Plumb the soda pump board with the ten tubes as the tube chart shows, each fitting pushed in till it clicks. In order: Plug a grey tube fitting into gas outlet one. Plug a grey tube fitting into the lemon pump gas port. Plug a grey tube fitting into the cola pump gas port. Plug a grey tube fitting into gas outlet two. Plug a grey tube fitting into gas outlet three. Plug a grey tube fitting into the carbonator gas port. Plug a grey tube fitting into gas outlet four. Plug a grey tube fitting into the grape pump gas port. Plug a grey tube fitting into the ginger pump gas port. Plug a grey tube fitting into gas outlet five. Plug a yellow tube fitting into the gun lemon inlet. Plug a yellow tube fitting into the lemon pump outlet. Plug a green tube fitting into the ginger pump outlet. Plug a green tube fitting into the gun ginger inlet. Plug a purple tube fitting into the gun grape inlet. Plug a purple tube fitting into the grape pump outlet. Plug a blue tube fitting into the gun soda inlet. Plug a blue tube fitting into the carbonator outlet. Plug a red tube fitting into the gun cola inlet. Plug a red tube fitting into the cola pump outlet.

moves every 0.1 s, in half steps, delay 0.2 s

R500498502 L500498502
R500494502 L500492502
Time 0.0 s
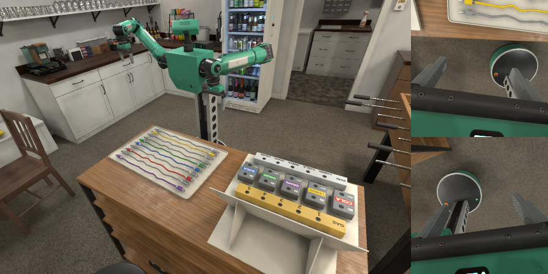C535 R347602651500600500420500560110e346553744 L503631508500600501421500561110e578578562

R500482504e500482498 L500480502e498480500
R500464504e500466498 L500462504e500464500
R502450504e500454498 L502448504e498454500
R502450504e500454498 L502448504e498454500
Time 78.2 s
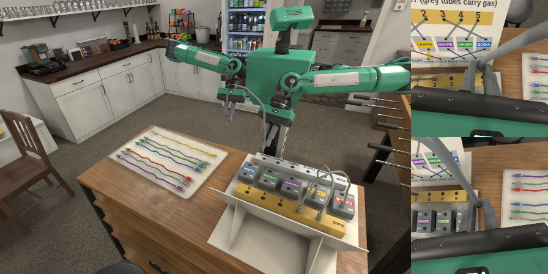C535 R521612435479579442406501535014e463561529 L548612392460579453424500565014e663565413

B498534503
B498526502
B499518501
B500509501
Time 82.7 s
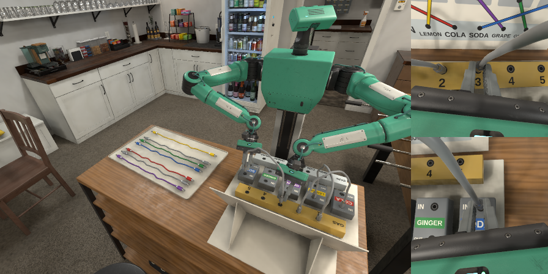C535 R538674427480579442406500534014e477596507 L564674384460579453423499564014e672596399

R500526500e506510492 L502526502502500498500e492512498
R500528500 L502530502
R500528502504500498500 L502526502504500496500
R500528500 L502526502
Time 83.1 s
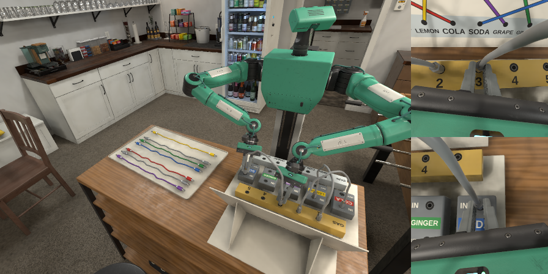C535 R538678427479579442406500534014e478597506 L564678384460579453423500564014e671598399

hold
hold
hold
R500506500502500500500 L502506502502500498500
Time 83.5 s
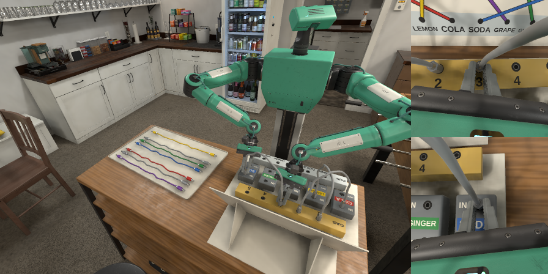C535 R537679427479579442406500534014e478599506 L564679384461579453423500564014e670599399

R500498500500500500500 L502496502500500500500
R500496500 L502494502
hold
hold
R502498504
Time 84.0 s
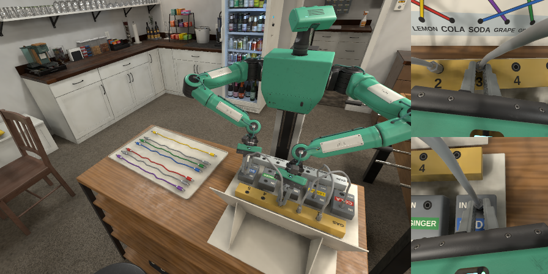C535 R537679427479579443406500534014e478598506 L564679384461579453423500564014e671599399

hold
R502498504500500500500
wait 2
R502498502500500500513 L502494502498498500513
hold
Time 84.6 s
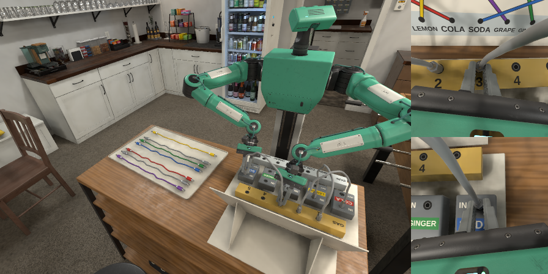C535 R537679427479579442406500534014e478599506 L564679384461579453423500564014e671599399

hold
R500498502
R502494508 L504496508
R506482518 L512486518
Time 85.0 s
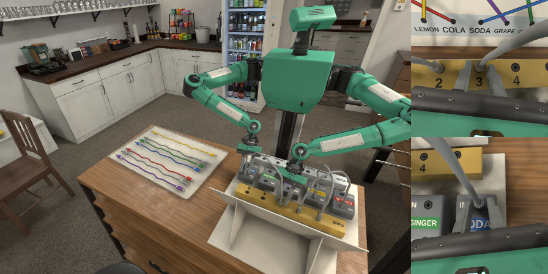C535 R538679427479579442406500534027e478599506 L564678384461579452423500564027e671599399

R510466530 L522468526
R514448538 L526448532
R514430534e492458516 L522430532e526460502
R510416522e496444516 L514416520e522450502
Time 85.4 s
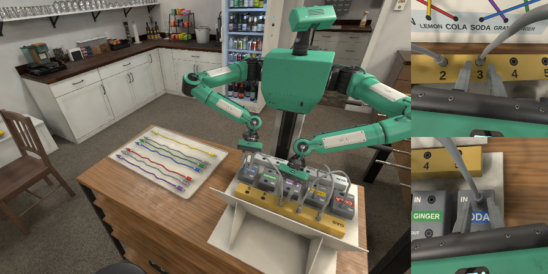C535 R539672433479579442406500534027e476595509 L568672389461579452423500564027e675596399

R504410512e496440518 L506408510502500500500e518448504
R502406506500500500500e498442520 L504404506e516448506
R502404504e500442520 L502404506e512450508
R502404506e500444522 L502404506e510452510
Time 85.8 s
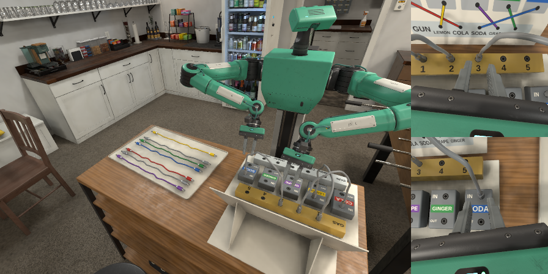C535 R541654436479579442406500534027e475583513 L570654391461579453423500564027e680585400

R502404506e502446522 L502404504e510454510
R502406504e502448522 L502404504e510454512
R502406502e504452522 L500406504e508456512
R502410504e504456522 L500410504e506462512
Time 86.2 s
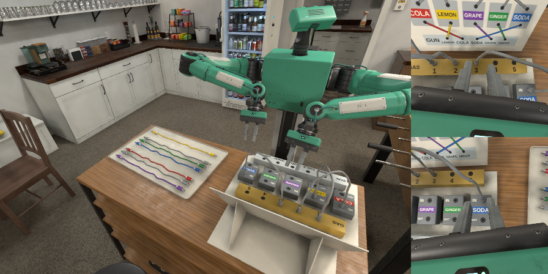C535 R541634437479579442406500534027e476571518 L571634392461579453423500564027e683574403

R502420504e504462518 L500420502e504468510
R502436502e504472514 L502434502e504474508
R500458500e502482508 L500456502e502482506
R500480502 L500480502
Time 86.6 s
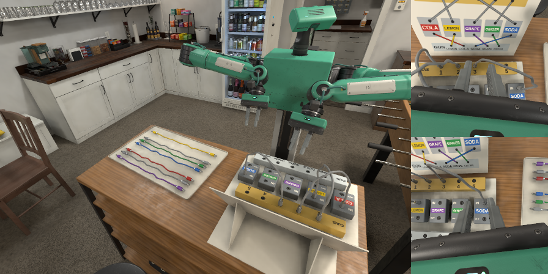C535 R541617437479579442406500534027e477562522 L571617392461579453423500564027e684567405

L500494502
hold
L502498502500500502500
R502498502
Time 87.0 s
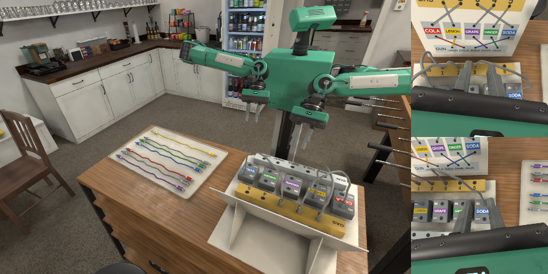C535 R541615437479579442406500534027e477561522 L571615392461579453423500564027e684565406

hold
hold
hold
B500496500
B501489499
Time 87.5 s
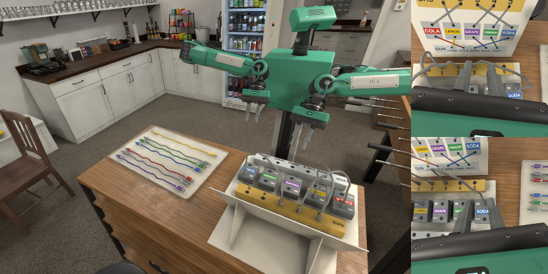C535 R541615437479579442406500534027e477561522 L571614392460579453423500564027e685566406

B501480498
B501471498
L492498508 B502463497
B502455496
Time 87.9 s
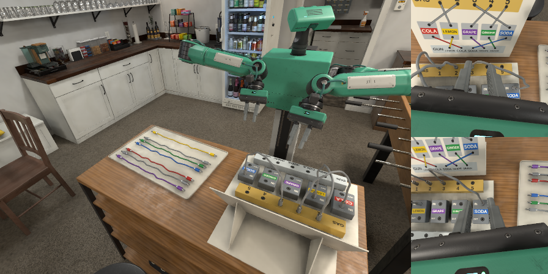C535 R536615439478579442406499534027e470561527 L566615394460579453423499564027e677566409

B502449496
B503442496
B503438495
B503433495
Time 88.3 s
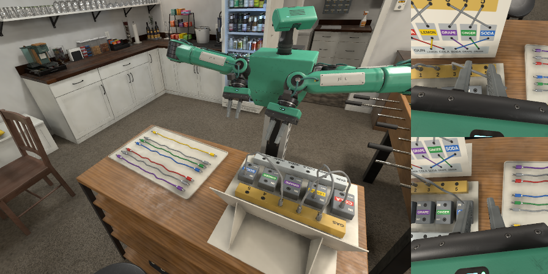C535 R517615450478579443406500535027e451561538 L546615405460579453424500565027e657566418

B503430494
B504428494
B503429494
B503428494
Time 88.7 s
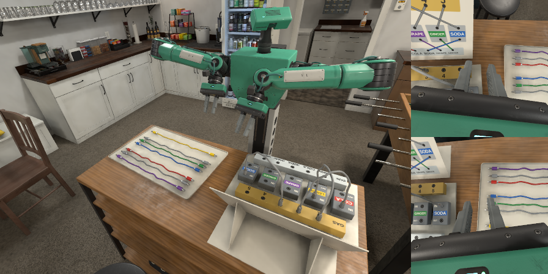C535 R490615465477579443407500537027e425561554 L518615419459579454425500566027e629566431

B503430494
B504433495
B503436495
B503441495
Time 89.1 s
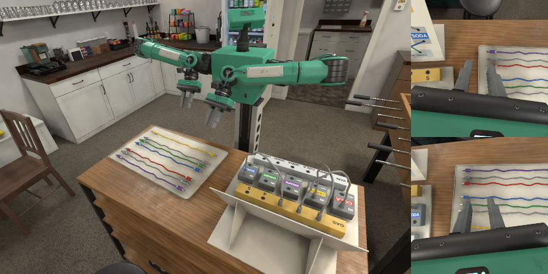C535 R465615479476579443408500538027e405561567 L493614433458579455426500567027e607566442

B502447496
B502454497
B502461497
B502468497
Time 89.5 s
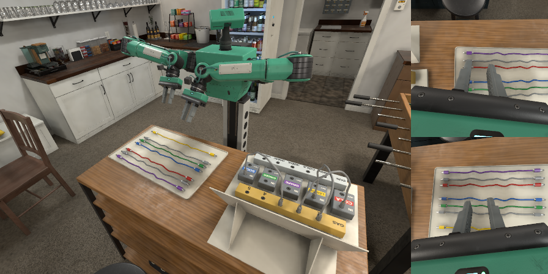C535 R439615495476579443408500540027e379561585 L466615448458579455427500568027e579566456

R504498498500500500500 B501477498
B500486499
hold
hold
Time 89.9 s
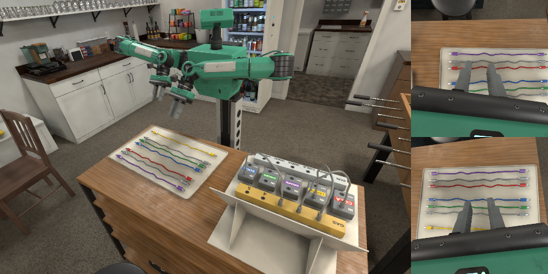C535 R427615502475579444408500540027e370561591 L454615455458579455428500569027e569566461

hold
hold
R498500504
hold
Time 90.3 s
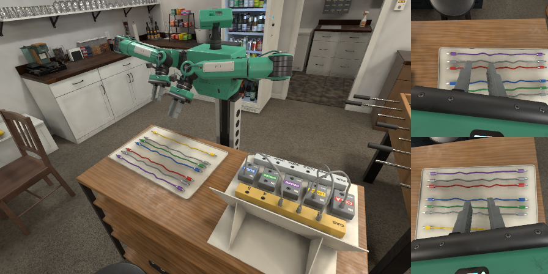C535 R428615501475579444408500540027e370561591 L455615455457579456428499569027e569566461

hold
hold
R502500502 L504500502
R498508508506494498500 L506506500504506496500
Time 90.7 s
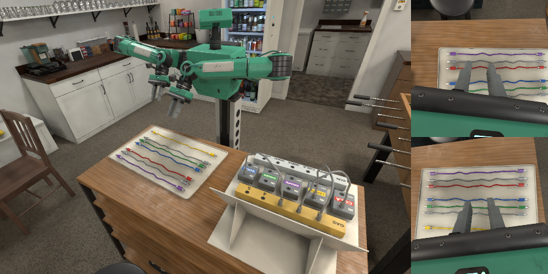C535 R428615502475579444408500540027e370561591 L454615455457579456428500569027e569566461

R492516514512488494500 L508516500510512490500
R488524518520482492500 L512524500514518486500
R486530522524478492500 L516530500516522482500
R484534524526476492500 L520532498518524480500
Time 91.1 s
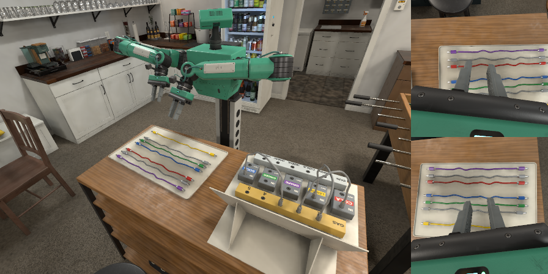C535 R427617503480583447406500535027e367564594 L455617455459583462432500573027e570568461

R484534524526476494500 L522534500518524478500
R484534522526476496500 L522534500516524478500
R484534522526476496500 L520534500514524478500
R482534522528476496500 L522532500512524476500e480508496
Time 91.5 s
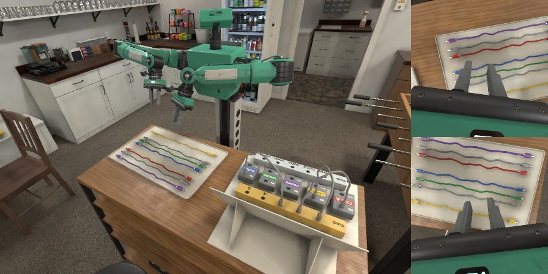C535 R423625508493592462402500518027e364570598 L460624454467592479446499584027e571572459

R482534522528476498500e498512492 L522534502512524476500e476506496
R482534522528476500500 L522534502510524474500
R482534520528476502500 L524534502510524474500
R482536520528476502500 L524534504508524474500
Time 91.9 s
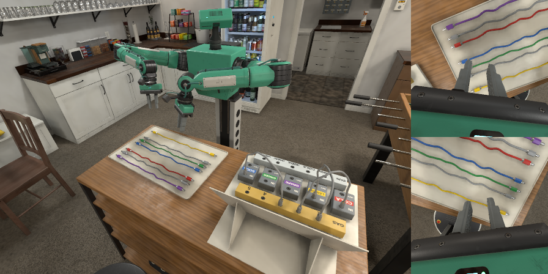C535 R419632512500598480400500500027e363573598 L464632454481598493462500592027e567573458

R480536520526476504500 L524534504508524474500
R480534518526478506500 L522534504506524474500
R480534518526478506503 L524534504506522474503
R480536518526476508500 L524536506504524472500
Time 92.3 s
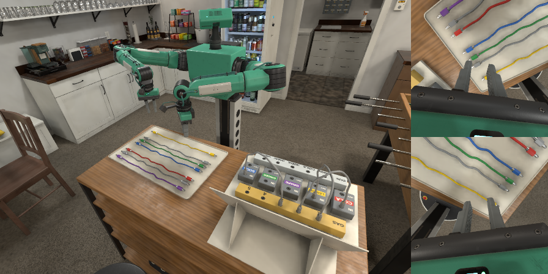C535 R415640516500600500402500482027e364576593 L468639454500600500479500598027e561576458

R480536516526476508500 L524536506502524472500
R480536516526476510500e516506460 L524536506500524472500e458502502
R480536514524476512500 L524536506500524474500
R480536514524476512500 L524536508500524474500
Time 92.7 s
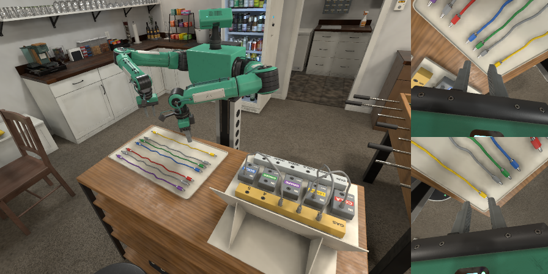C535 R410648519494598519406500466030e366578586 L473647455520598501496500600030e554577458

R480536514524476512500 L526536508498524472500
R480538514524476514500 L524538508496524472500
R478538512522476516500 L524538510496524474500
R478540510520476516500 L524540510494524474500
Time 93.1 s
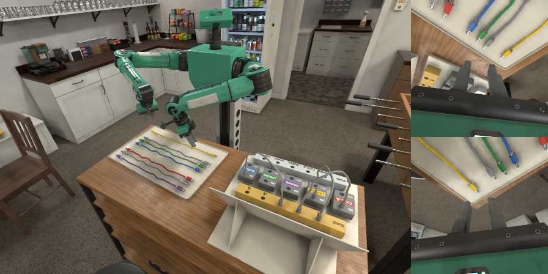C535 R406657522481592534414500449030e369581579 L478656455539592495514500599030e546579458

R480540510520476518500 L524540510492524474500
R480540510520476518500e526514456 L524540510492524474500
R480542508520476518500e528512456 L524542512490524474500
R480544508518476520500e528524456 L524544514490524474500
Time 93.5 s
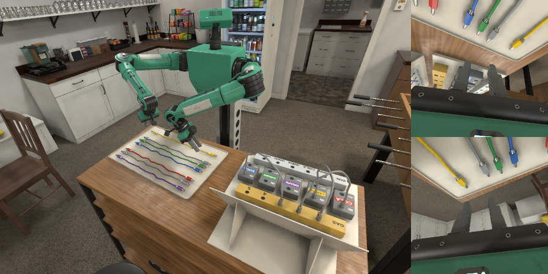C535 R401665523463583543424500435030e373584570 L483665457553583482532500595030e539583459

R480544506518476522500e528526458 L522544514490522476500
R484542504516480520500 L518540512488520478500
R488538504512482516500 L516538512490518482500e458522510
R490528504508486512500 L512530510492516486500e464516510
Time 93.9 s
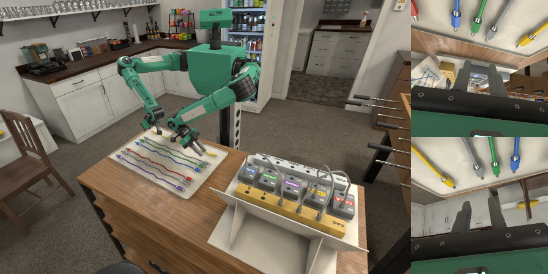C535 R396675525445570546437500423030e379588562 L488674459563570466547500588030e530587460

R494520504506490510500 L508520508494510492500
R498510502 L504510506496504496500
R500502500500498502500
L502498502
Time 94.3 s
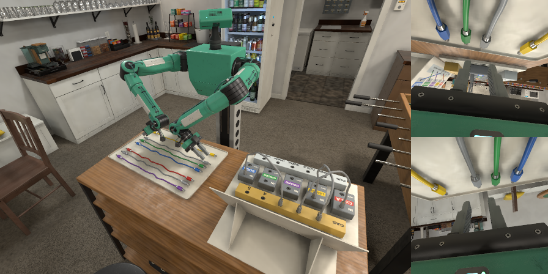C535 R394681525435562544444500417030e382592558 L490680461565562457555500583030e525589462

R502498502 L502498502500500500500
hold
hold
R500508504500500500497 L502508504500502500497
R500518504500498500496 L502518504500502500495
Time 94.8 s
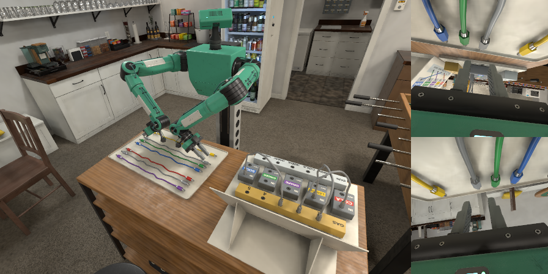C535 R394681525435561544444500417030e382592558 L490680461565562456556500583030e525590462

R502528504 L500530504
R502532504 L500534504
R500530502 L500532504
R500524502 L500524502
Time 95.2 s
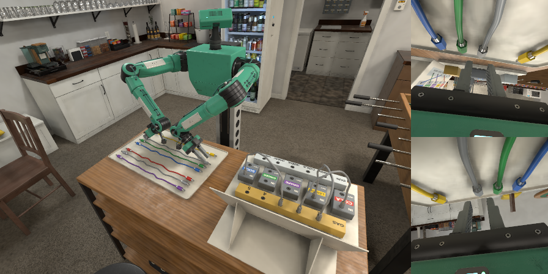C535 R394687525434561543445500417026e382595557 L490686461565562456556500583025e523594462

R502516502 L502516502
R502508502 L502508502
L502502502
hold
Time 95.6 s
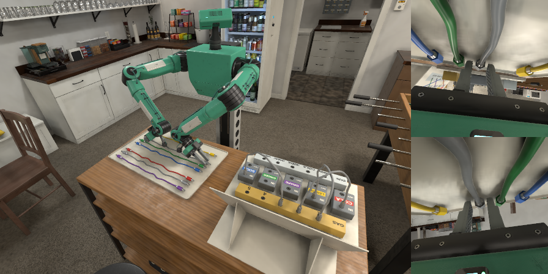C535 R394691525434561544445500417026e383598556 L490690462565562456556500583025e522597462

R500500502500500498474 L502498502500500500475
L500498500
R500500502500500500500
hold
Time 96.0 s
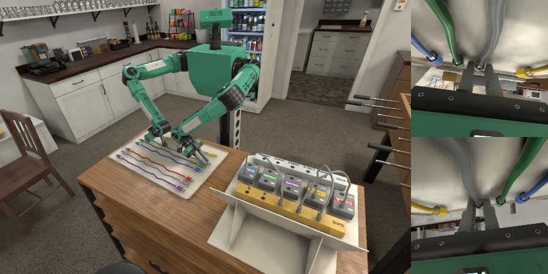C535 R394691525435562544445500417014e383598557 L490690461565562456556500583014e522597462

hold
hold
hold
R500496500 L502494504
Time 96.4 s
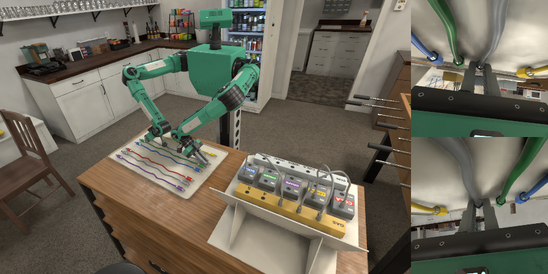C535 R394691525434562544445500417014e383598557 L490691461565562456556500583014e522597462

R498478492496498494500 L502476510502496506500
R498454482492498488500e488462516 L504454514506490512500e528468490
R498432468488496482500 L506434520510484518500e550452486
R498424458486494478500 L508426524514480522500e560452486
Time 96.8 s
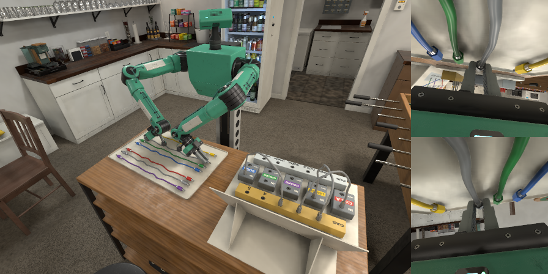C535 R394687523437565541446500416014e381594558 L490686463564565459554500584014e526593461

R498426450486494476500 L508428522514478526500
R498434448486494476500 L504434520512476526500
R500438446484494474500 L504438518512476526500
R498440446484494474500 L502442516510476528500
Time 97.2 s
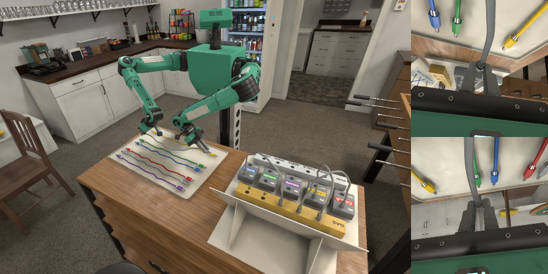C535 R393672513447579532449501414014e377584565 L492671467556579475540501592014e540584458

R502444448486494474500 L502444516508478528500
R504446448486494474500 L500444518508478528500e562478500
R508446448486494474500 L496448518508478528500e558480502
R510448448486494474500 L490450516506478528500
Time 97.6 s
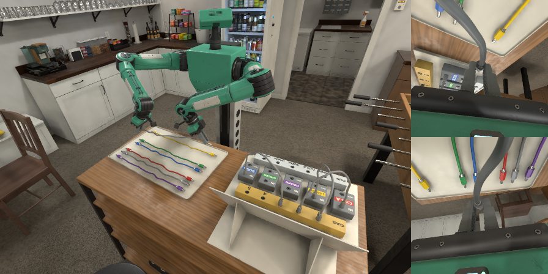C535 R393660501462590520453500412014e374580570 L492659470542590489524501597014e555578457

R516452448486494474500e504494496 L486450516504478528500
R518454448486494474500 L484452516502478530500
R524452448488494474500 L480452514502476530500
R526452452488494474500 L478454514502476530500
